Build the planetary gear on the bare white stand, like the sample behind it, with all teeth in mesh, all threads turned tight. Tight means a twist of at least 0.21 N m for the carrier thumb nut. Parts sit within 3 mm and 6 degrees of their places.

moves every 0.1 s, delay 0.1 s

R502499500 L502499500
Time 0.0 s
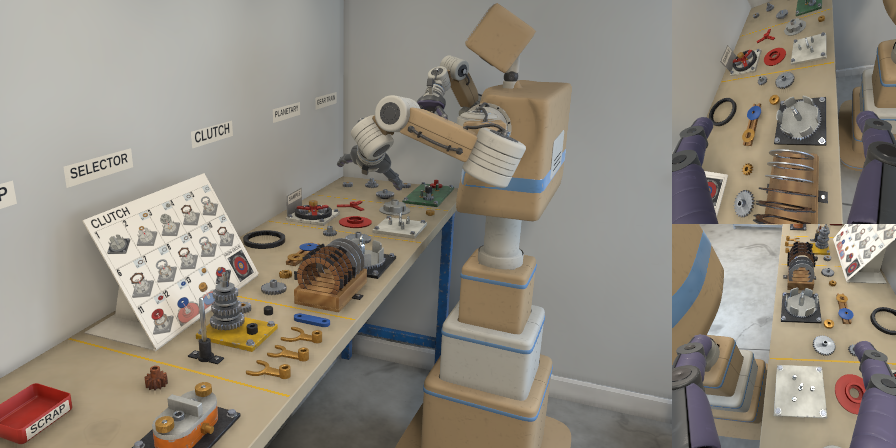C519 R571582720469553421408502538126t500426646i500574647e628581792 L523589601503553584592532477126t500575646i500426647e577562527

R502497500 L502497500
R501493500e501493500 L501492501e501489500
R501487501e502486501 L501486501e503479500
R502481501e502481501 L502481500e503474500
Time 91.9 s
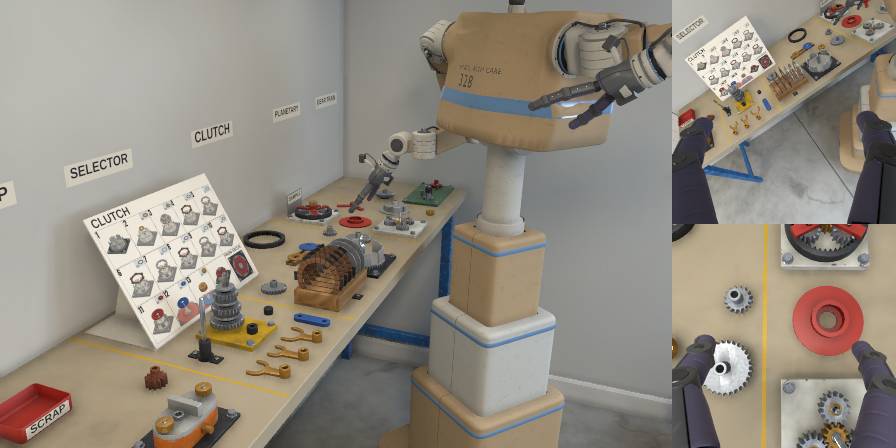C519 R518639709451585521539500592126t500428647i500573647e599585721 L603543527433553552573532561126t500575646i500426647e697505530

R447498483499487499500t500498499
R447498484499487499500
R448498484499487499500t500501500
R450499483499487499500
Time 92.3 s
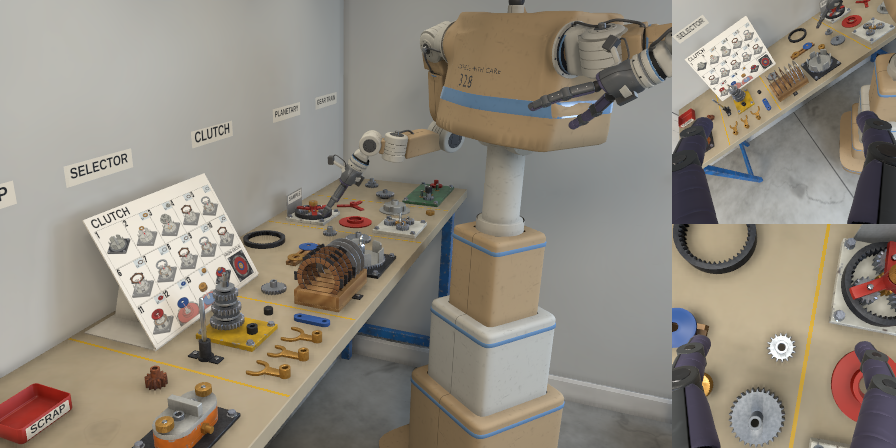C519 R494639702450586511521499598126t500425646i500574646e584589715 L603543527433553552573532561126t500575646i500426647e697505530

R448500483499486499500
R447501483499486499500
R447502483498486500500
R447503483499487500500e449491482
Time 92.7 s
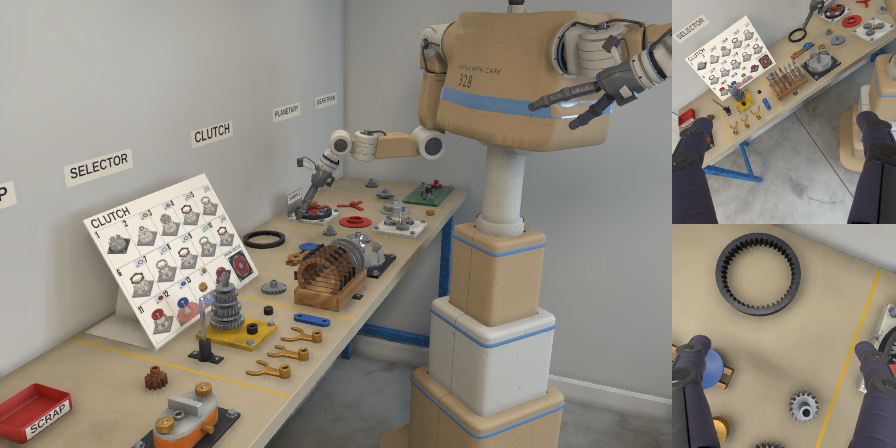C519 R472639694450587501501499600126t500425646i500574646e565590702 L603543527433553552573532561126t500575646i500426647e697505530

R450506483499487499500e448486489
R459513488499490499500
R472519492499493500500
R485518496
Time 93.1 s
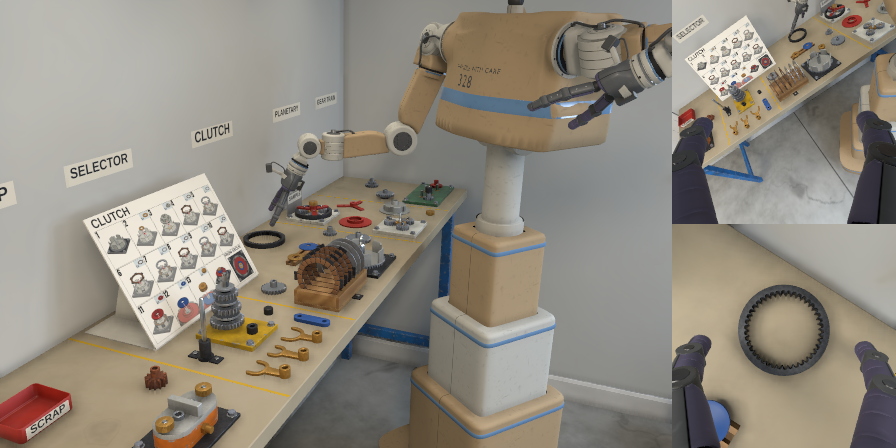C519 R452644687452588493485500599126t500425646i500574646e546584698 L603543527433553552573532561126t500575646i500426647e697505530

R497514499
R502508501
hold
R501500501500499500500
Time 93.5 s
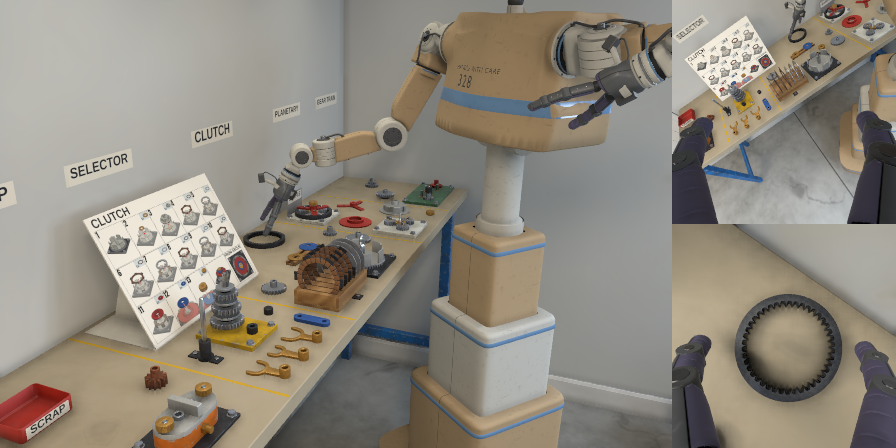C519 R450649687452587492483500599126t500425646i500574646e544583698 L603543527433553552573532561126t500575646i500426647e697505530

hold
hold
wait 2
R501498502
hold
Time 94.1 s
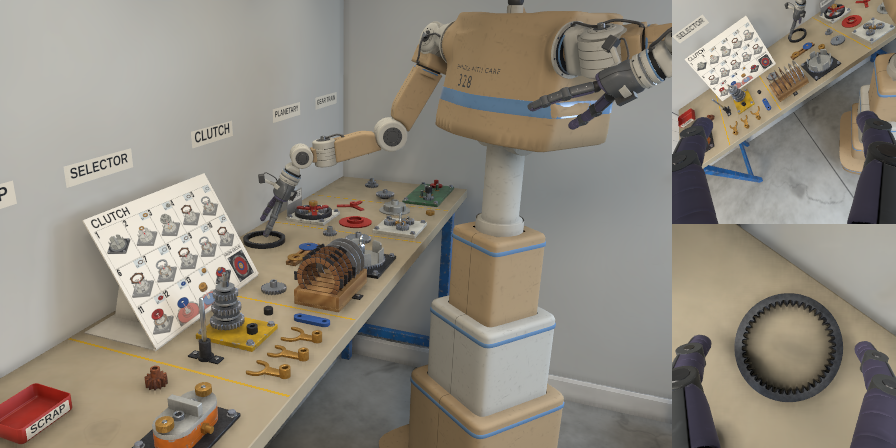C519 R450649686452587491482500598126t500425646i500574646e544583698 L603543527433553552573532561126t500575646i500426647e697505530

R501499501
hold
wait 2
R501502502
R501505502
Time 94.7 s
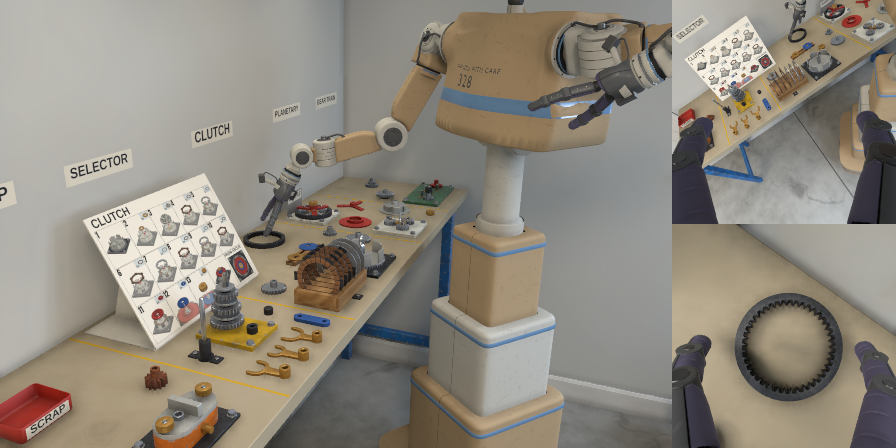C519 R450649687452587491482500598126t500425646i500574646e544583698 L603543527433553552573532561126t500575646i500426647e697505530

R499509504
R498514506500501500500
R499516505
R500517503t500506500i500494500
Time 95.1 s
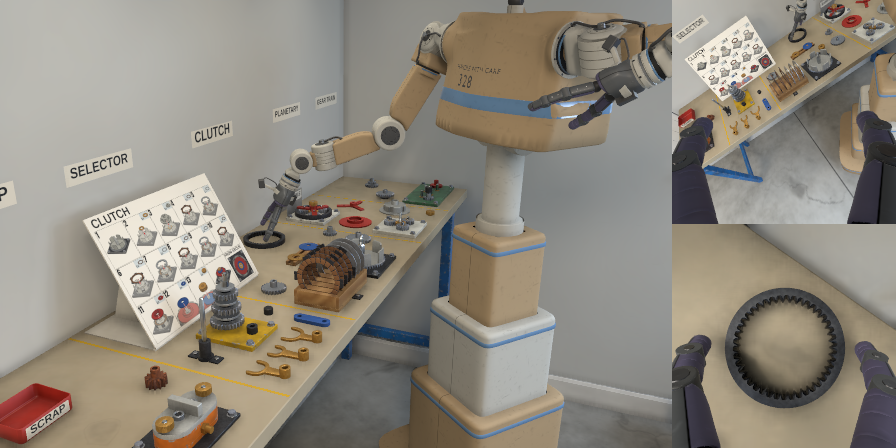C519 R450655688452587492483500599126t500425646i500574646e542581698 L603543527433553552573532561126t500575646i500426647e697505530

R501512502
R501507501
R501503501t500505502i500492503
Rt500518505i500471506
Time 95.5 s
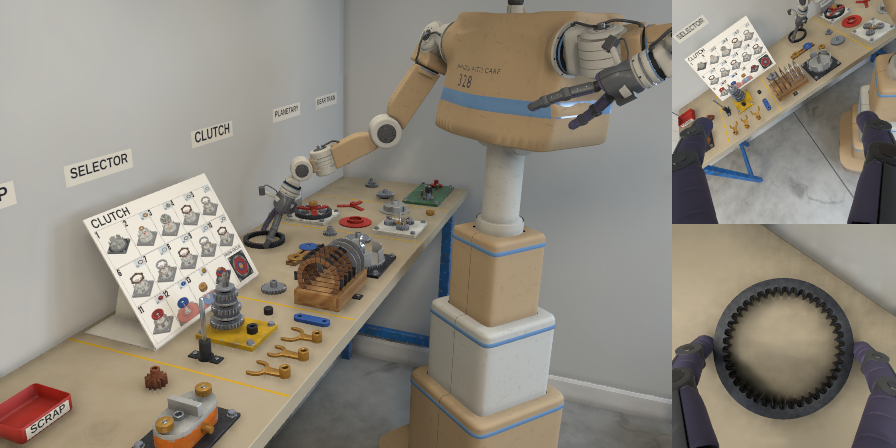C519 R450659688452587492483500599125t500429645i500571646e540580698 L603543527433553552573532561126t500575646i500426647e697505530

Rt500531505i500451503
Rt500536504i500444500
Rt500537503
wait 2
R500495501t500536503
R500487501
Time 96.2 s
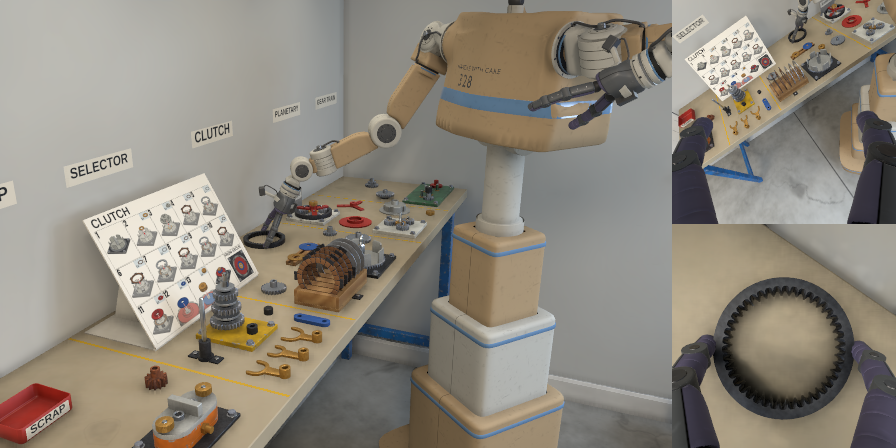C519 R450659688452587492483500599121t500431647i500569647e540580698 L603543527433553552573532561126t500575646i500426647e697505530

R500473501
R501462502
R501456501
R501456501
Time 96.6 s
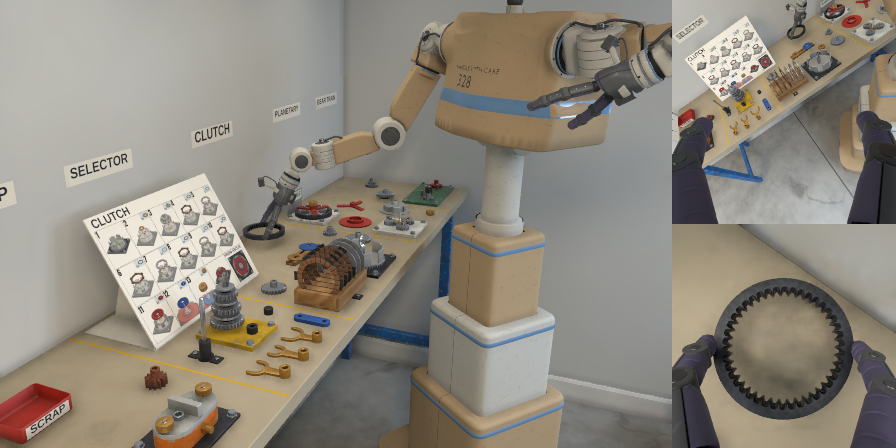C519 R450648688452588492483500599120t500432647i500568647e545583698 L603543527433553552573532561126t500575646i500426647e697505530

R500468500
R500483500499500500500
R499490500
R500496501
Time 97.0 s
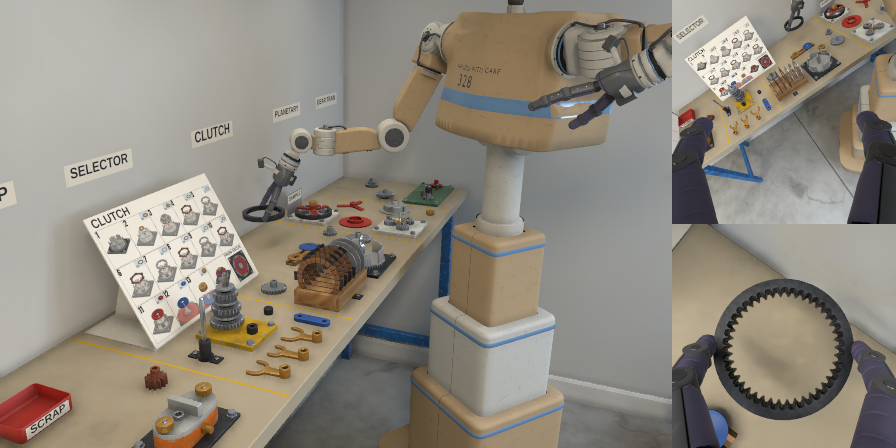C519 R450637688452588491483501599120t500432647i500568647e546583697 L603543527433553552573532561126t500575646i500426647e697505530

hold
hold
B499500500
B492503500
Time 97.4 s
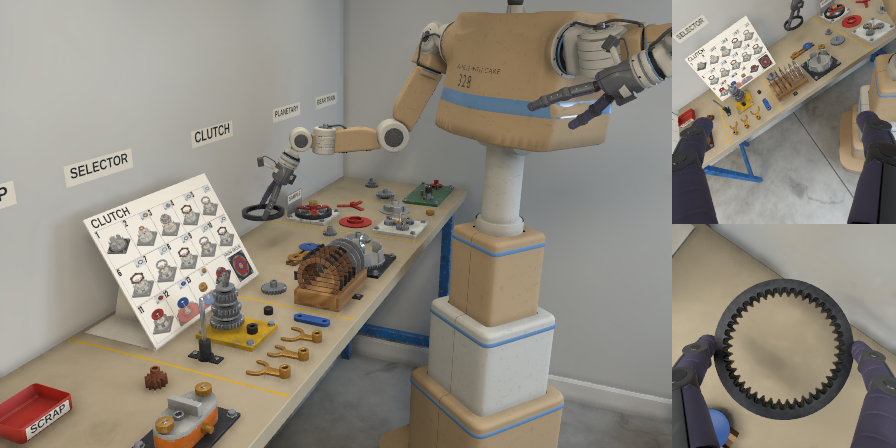C519 R450637688452587491483501599120t500431647i500568647e546583697 L603543527433553552573532561126t500575646i500426647e697505530

B480507500
R504496501500500501500 B466511500
Re498499504 B455515500
B447518499
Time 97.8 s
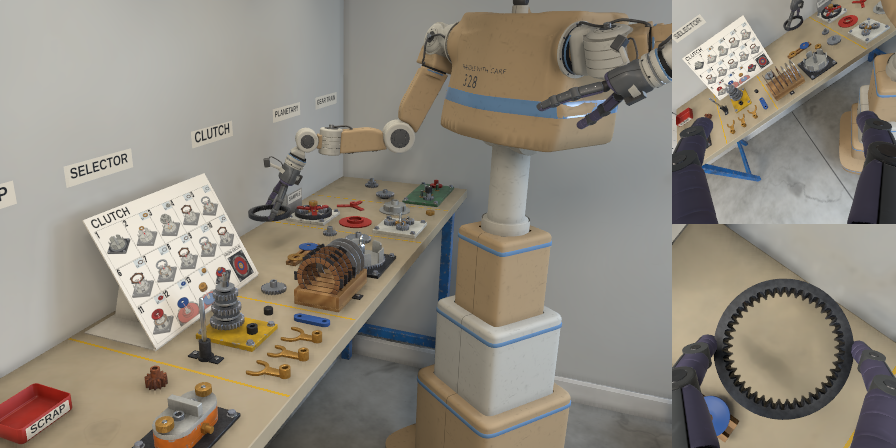C519 R460637690452587491483501599120t500431647i500568647e560584700 L613543529433554552573532561126t500575646i500426647e712505534

B444519499
B446518500
B452516500
B461513500
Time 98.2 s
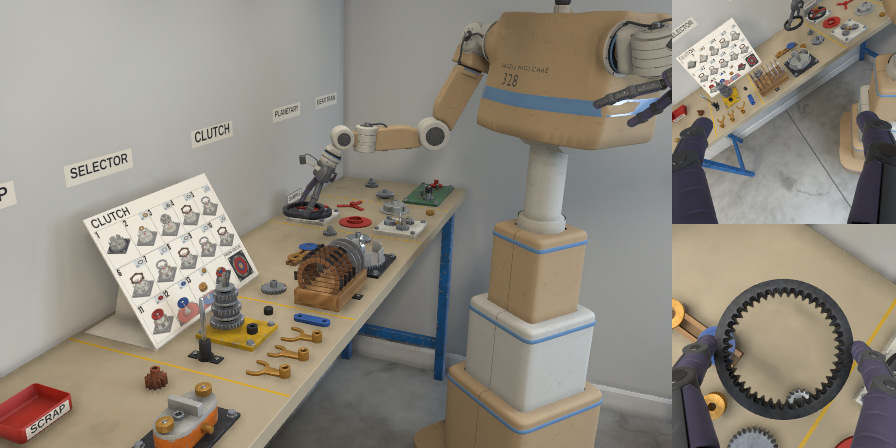C519 R485637693452587492483500599120t500431647i500568647e583583704 L638543532433553552573532561126t500575646i500426647e733505535

B474509500
B489503500
hold
hold
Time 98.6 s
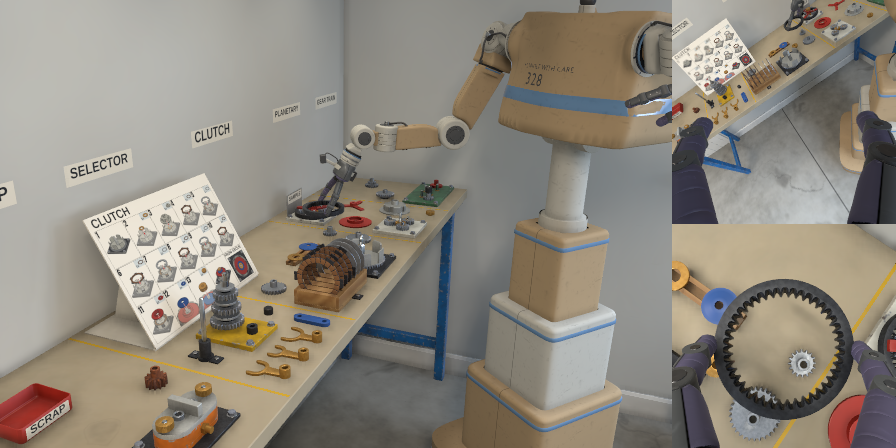C519 R495636695452587491483500599120t500431647i500568647e589583705 L648543534433553552573532561126t500575646i500426647e741505537

hold
hold
hold
hold
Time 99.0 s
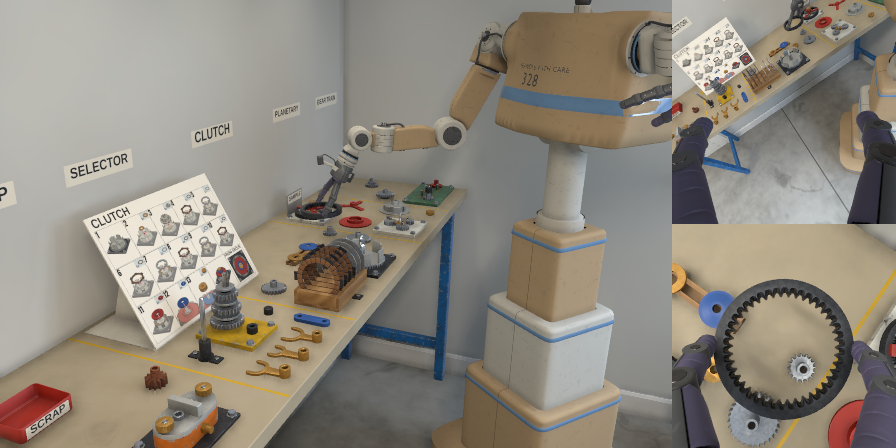C519 R494637695452587492483500599121t500431647i500568647e590583705 L646543534433553552573532561126t500575646i500426647e741505537

hold
Ri500444499
hold
R502498501
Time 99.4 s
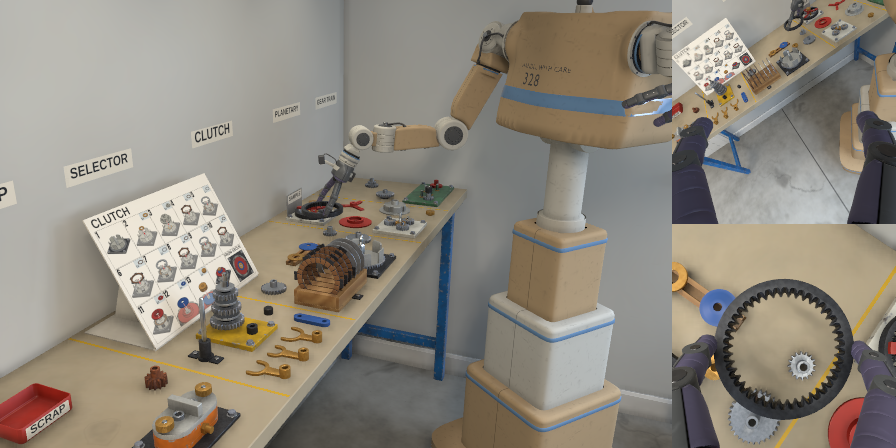C519 R494637695452587492483500599121t500431647i500568647e590583705 L647543534433553552573532561126t500575646i500426647e741505537

R506498503500501500500
R511498505500502500500
R520499507500503500500
R530499510500505500500
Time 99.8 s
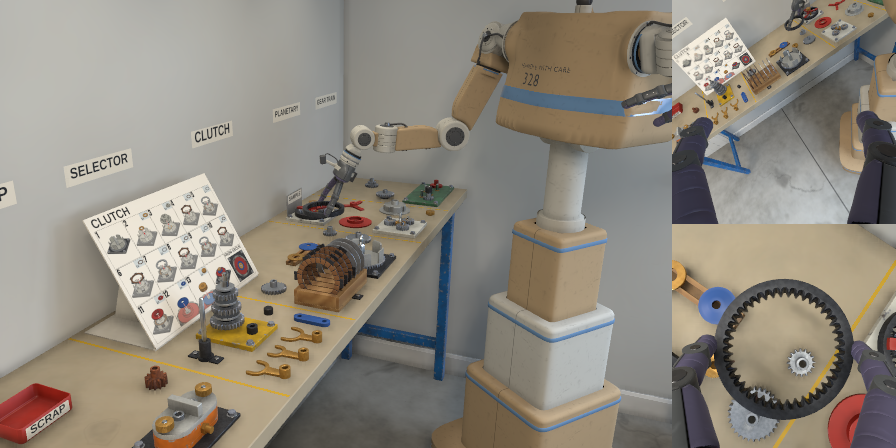C519 R497637696452587493485500599121t500431647i500568647e594585706 L647543534433553552573532561126t500575646i500426647e741505537

R538499513500507500500
R545500515500507500500
R547500515500508500500
R549500516500509500500
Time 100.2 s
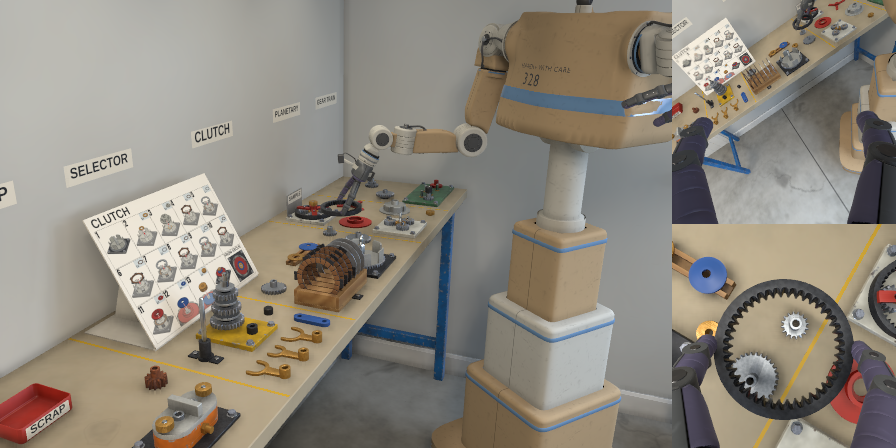C519 R514637701451587497495500600121t500431647i500568647e613590709 L647543534433553552573532561126t500575646i500426647e741505537

R547500516500508500500e544502516
R546501516500508500500e543498519
R548502516500508499500e543495520
R547502516500508499500
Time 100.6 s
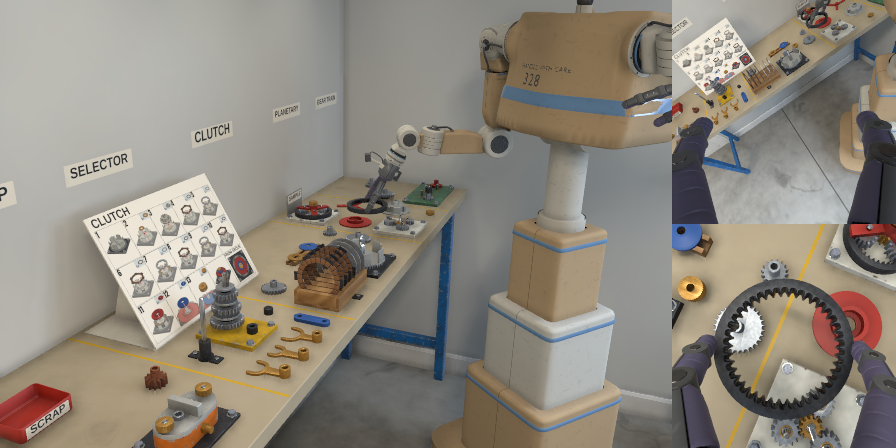C519 R534638708451587503508500600121t500431647i500568647e632590716 L647543534433553552573532561126t500575646i500426647e740505537

R546505516500508500500
R543509515500508500500
R533516512500506500500
R520522508500503500500
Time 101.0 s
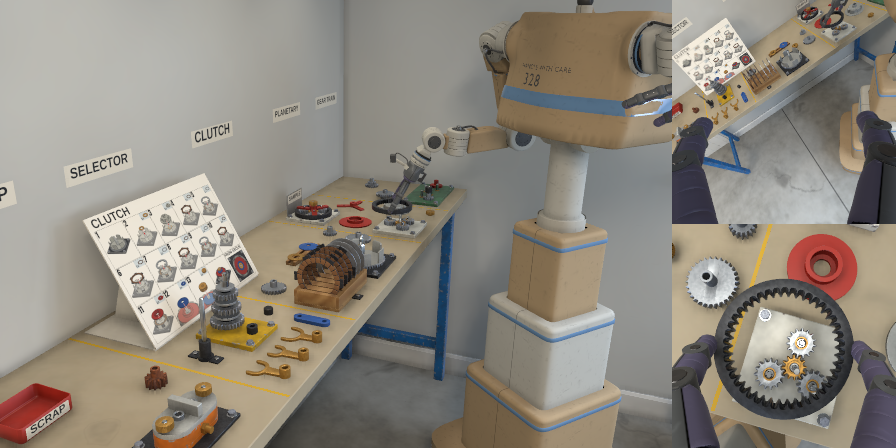C519 R553642714452587509519501598121t500431647i500568647e648585720 L647543534433553552573532561126t500575646i500426647e740505537

R510520505e506497500
R503512502500500499500
R500505501
hold
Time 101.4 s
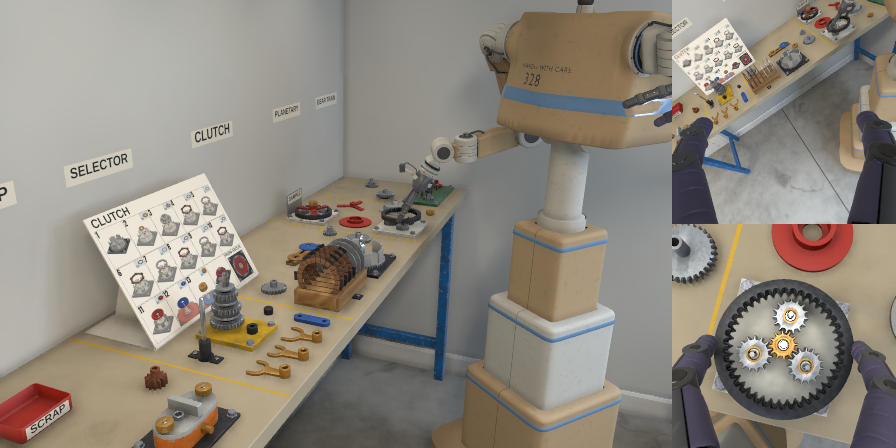C519 R557649715453587510521500598121t500431647i500568647e650584720 L647543534433553552573532561126t500575646i500426647e740505537

hold
hold
R500499501
R499501501
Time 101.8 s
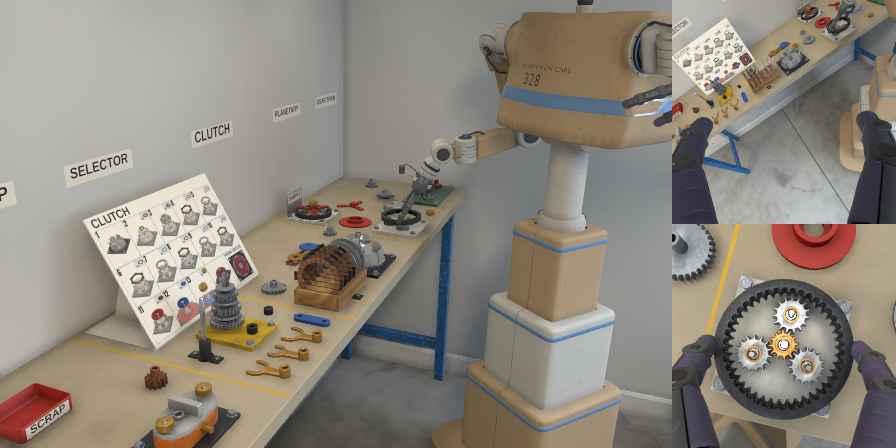C519 R557650715453588510521500598121t500431647i500568647e649584720 L647543534433553552573532561126t500575646i500426647e740505537

R498502501500501500500
R498503501
R499503501
R500503501
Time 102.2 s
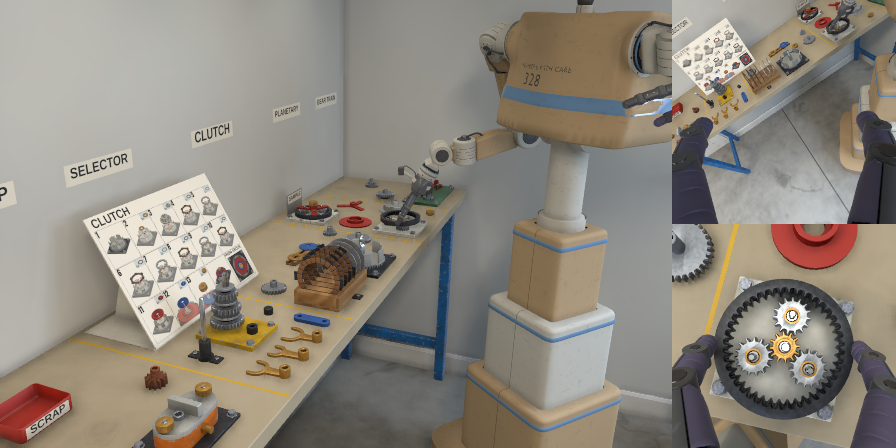C519 R556651715453588510522500598121t500431647i500568647e648585719 L647543534433553552573532561126t500575646i500426647e740505537

R501503501
R501503501
R500504501
R500504501
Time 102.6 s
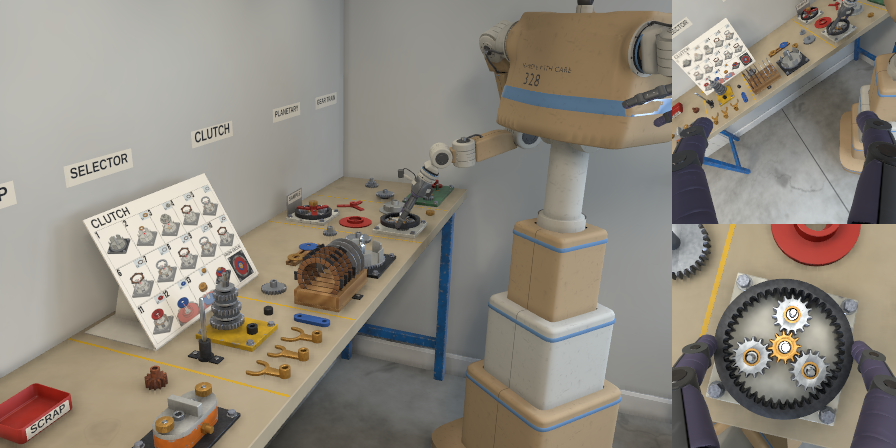C519 R556653715453588510522500598121t500431647i500568647e648585719 L647543534433553552573532561126t500575646i500426647e740505537

R500503501
R500503501
R500502501
R500502501
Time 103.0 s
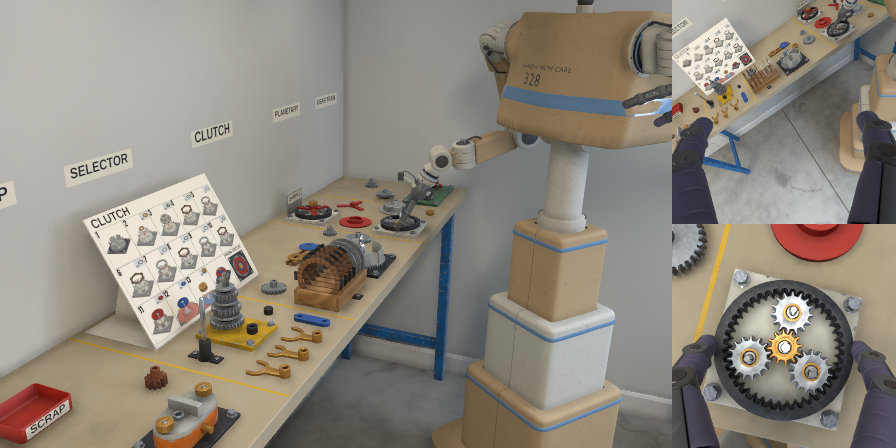C519 R556655715453588510522500598120t500431647i500568647e648585718 L647543534433553552573532561126t500575646i500426647e740505537

R499502501
R500502501
R500502501
hold
